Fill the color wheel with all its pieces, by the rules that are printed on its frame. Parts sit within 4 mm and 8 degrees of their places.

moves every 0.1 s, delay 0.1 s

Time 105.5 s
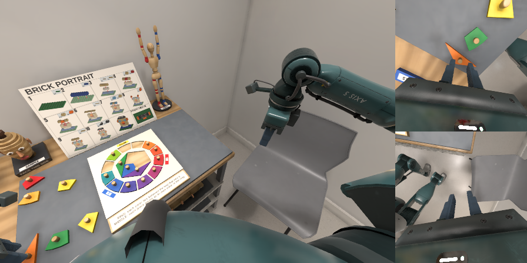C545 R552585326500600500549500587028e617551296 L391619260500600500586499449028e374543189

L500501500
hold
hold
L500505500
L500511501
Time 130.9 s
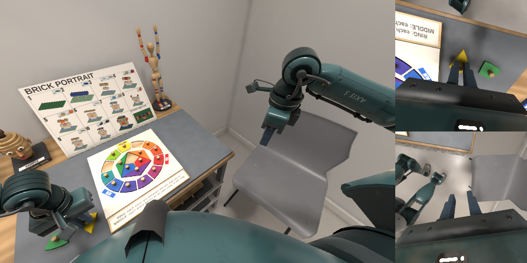C545 R551585326500600500549500587028e617551296 L419626280500600500422500438011e369542232

L503477511500484500500e500491505
L504473517500474501500e502489511
L506474524500464501500e504490519
L508478528500457501500e506492525
L508487530500453500500e508495527
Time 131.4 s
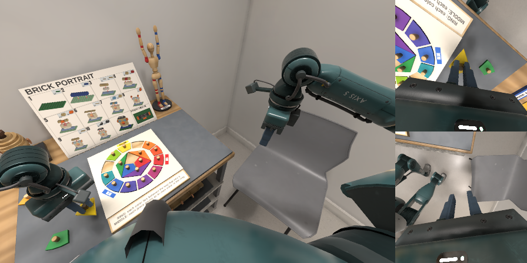C545 R551585326500600500549500587028e617551296 L421614288500600500456500410011e369538236

L508495531500452500500
L508499531500452500500
L508500530499452500500
L508501530498452500500
L508501530498452500500e514500527
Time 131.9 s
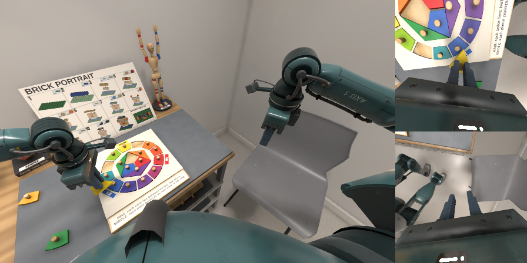C545 R552585326500600500549500587028e617551296 L425612304501600498541498409011e374537250

L509500530498452500500
L509500530497452500500
L508500529496452500500
L508500530495452501500
L509500530495452501500e518501524
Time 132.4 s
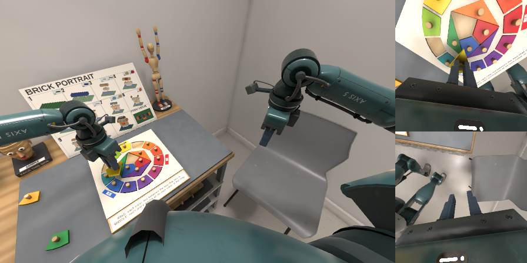C545 R551585326500600500549500587028e617551296 L429612320505600494596493474011e381539264

L509501529495453502500e520500524
L508501527495456503500
L507503524495461502500
L505508518497472501500
L503512511498482501500
